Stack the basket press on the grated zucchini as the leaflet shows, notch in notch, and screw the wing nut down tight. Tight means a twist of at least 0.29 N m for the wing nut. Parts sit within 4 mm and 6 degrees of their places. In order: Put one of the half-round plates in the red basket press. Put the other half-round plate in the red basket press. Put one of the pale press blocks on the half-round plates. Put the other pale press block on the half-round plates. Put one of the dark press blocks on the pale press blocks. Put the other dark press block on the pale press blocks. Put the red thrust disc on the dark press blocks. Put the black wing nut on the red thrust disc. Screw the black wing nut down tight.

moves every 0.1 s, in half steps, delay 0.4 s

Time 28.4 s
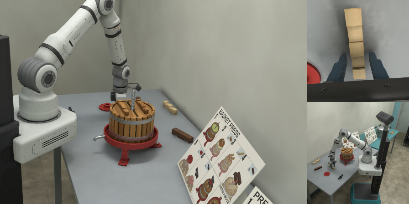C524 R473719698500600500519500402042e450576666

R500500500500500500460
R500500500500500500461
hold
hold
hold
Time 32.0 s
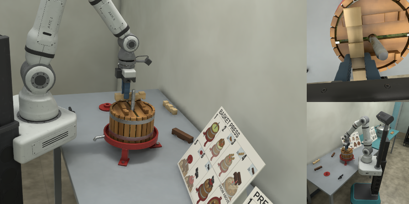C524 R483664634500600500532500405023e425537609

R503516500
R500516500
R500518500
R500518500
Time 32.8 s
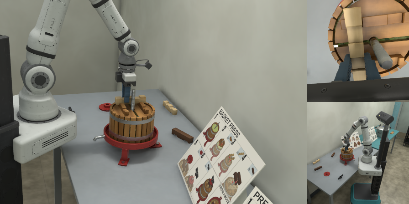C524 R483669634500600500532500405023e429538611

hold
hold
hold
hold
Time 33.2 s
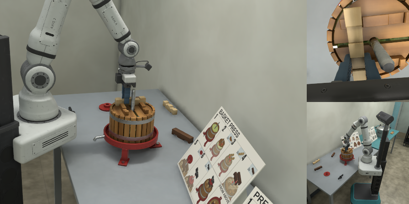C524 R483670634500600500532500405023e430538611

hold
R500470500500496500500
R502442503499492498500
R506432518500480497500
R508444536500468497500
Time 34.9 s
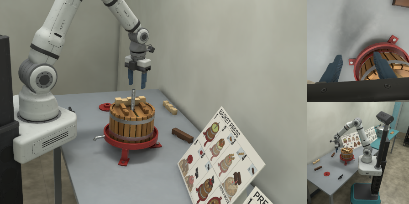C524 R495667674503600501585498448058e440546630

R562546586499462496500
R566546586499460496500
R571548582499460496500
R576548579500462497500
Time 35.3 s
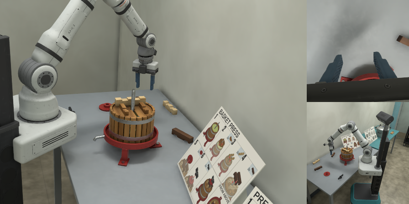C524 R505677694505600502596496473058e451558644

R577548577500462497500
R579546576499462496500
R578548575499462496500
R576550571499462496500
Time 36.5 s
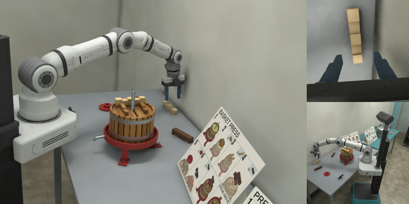C524 R540705732508600503591491540058e473615668

R500516500500500500484
R498536501
R498548501
R500546503
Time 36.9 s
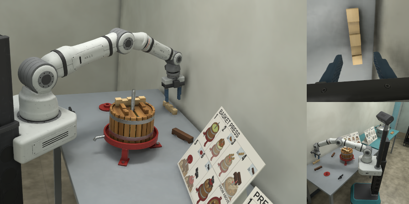C524 R540705732509600504591490540058e473614668

R501540502
R503534500
R503520500
hold
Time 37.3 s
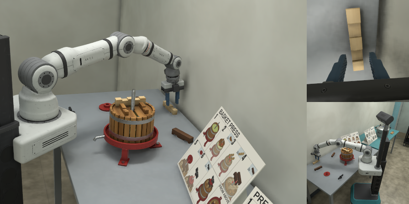C524 R540713732509600504591490540042e473620669

hold
R499500498500500500460
R499500498500500500460
R500500500500500500460
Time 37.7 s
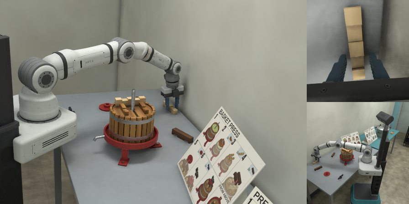C524 R540718733509600504591490540042e474625669

R500498500500500500465
hold
hold
hold
hold
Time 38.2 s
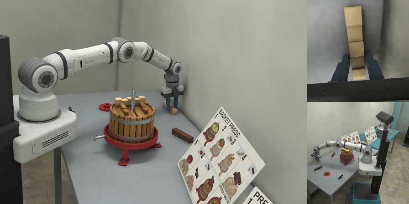C524 R540718732509600504591490540024e474625669

R500468500500504500500
R499436496500508500500
R496406481503516500500
R491400460502526503500
R489398444502532503500
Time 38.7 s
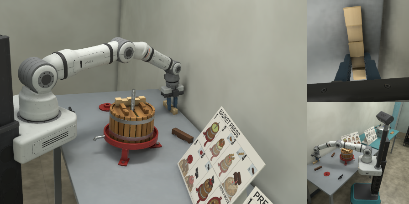C524 R540717732509600504592491539023e474624669

R486404432501534504500
R483412421501534504500
R482416417501532504500
R483422411500532503500
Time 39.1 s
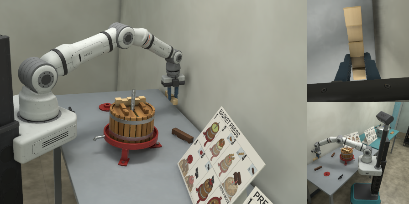C524 R539697726509600504597491524023e472602664

R483424411500532503500
R481428408501532504500
R478430407501530504500
R476432404500530503500
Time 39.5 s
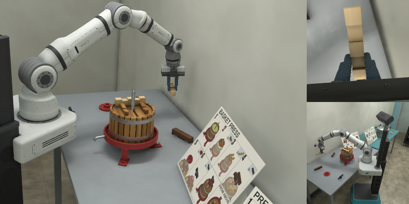C524 R536680709507600503600493501023e468580654

R474434405500532503500
R469438404500532503500
R465444402500532503500
R460448403500532503500
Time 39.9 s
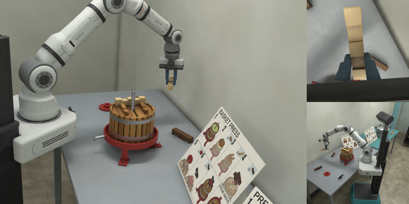C524 R532666690506600503598495479023e461564641

R456452401501532504500
R452458402501532504500
R445462402500532503500
R440468405500532503500
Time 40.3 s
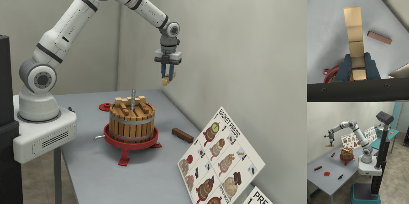C524 R525654671505600502591496458023e451551628

R435474406500532503500
R433482406498532504500
R430486405498532504500
R428494406500532503500
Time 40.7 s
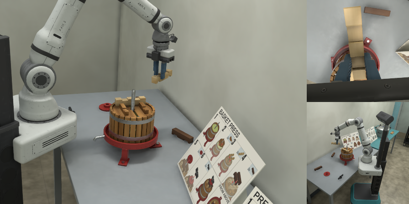C524 R514646651504600502579498439023e438542616

R429502408500534503500
R436522418498538504500
R446544431498538504500
R468572459498534504500
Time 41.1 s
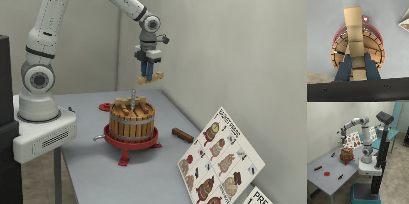C524 R500644632502600502563500422023e423536606

R487584482498528501500
R500570497498518501500
R500542500500510500500
R497520500
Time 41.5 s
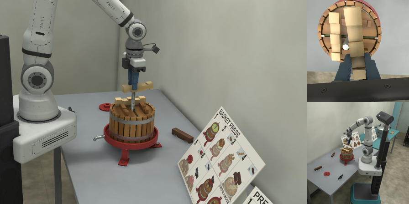C524 R489652618501600501541501409023e418535603

R499512498
R501508502
hold
R500498500
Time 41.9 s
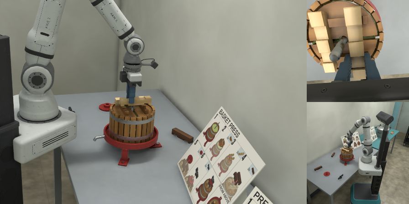C524 R488663618500600500533500406023e425537604

hold
hold
hold
R502508499
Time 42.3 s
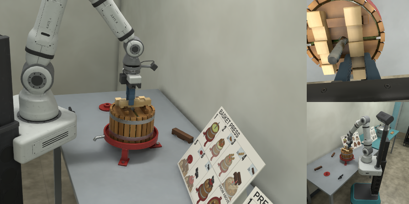C524 R488664618500600500533500406023e426537604

R503514498
R503518498
R502516499
R500516500
R500516500
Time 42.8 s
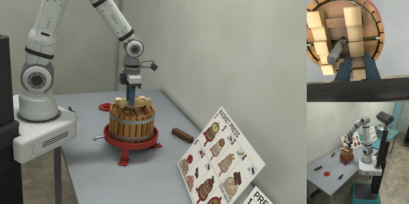C524 R489665617500600500533500406023e428537605

R500512500
hold
hold
R500500500500502500511
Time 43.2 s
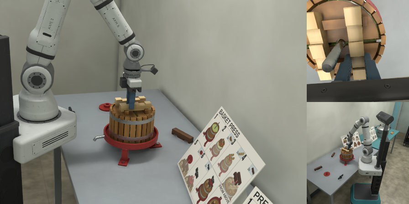C524 R489668617500600500533500406023e431538605

hold
hold
hold
hold
hold
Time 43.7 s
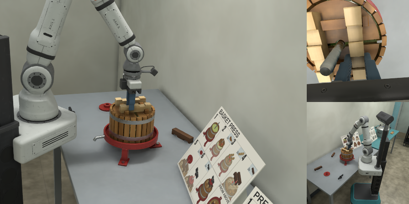C524 R489669617500600500532500405026e431538605

R500470500
R500438500
R498406501
R502398503500504500500
R523420518500516500500
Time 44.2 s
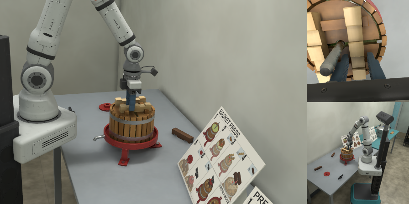C524 R489669617500600500532500405034e430538605

R544458535498530501524
R566500551498538501500
R577526560500542500500
R582542567500540500500
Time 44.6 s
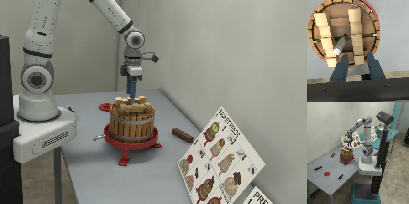C524 R489650618501600500530500405034e417535603

R583550568500538500500
R583556568502536499500
R582558567502536499500
R581560565502536499500
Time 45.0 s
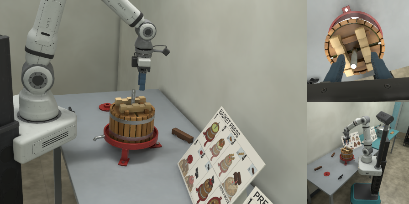C524 R503651628500600500504500400057e433539608

R581562565502536499500
R580566563502536499500
R579568562500536497500
R576572561499536498500
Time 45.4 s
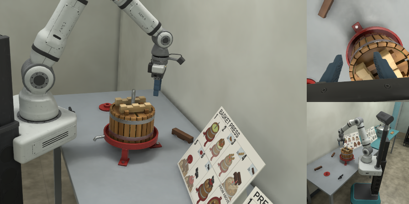C524 R519662642500600500478499402058e452549618

R571578558500538500500
R558590547502538499500
R543600533500538497500
R524596517500532497500
